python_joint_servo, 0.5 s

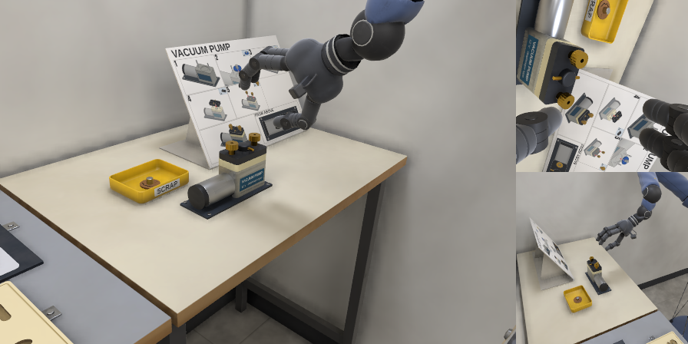R joints 132 40 -118 138 -63 -34 155, 731 -132 218, 81 13 -57, 47 43 77, 75, tips 0 -49 177, 15 48 178, -15 48 178. Torso joints 567. Base. Camera 71 351 444, 74 -53 -42, -56 -83 5
arm.servo_j([2.296, 0.696, -2.057, 2.416, -1.106, -0.601, 2.703])
arm.gripper.move(0.075)
arm.move_thumb(0.000, -0.049, 0.177)
arm.move_index(0.015, 0.048, 0.178)
arm.move_middle(-0.015, 0.048, 0.178)
torso.move(0.567)
base.move(0.000, 0.000, 0.000)

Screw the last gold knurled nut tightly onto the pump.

finish()
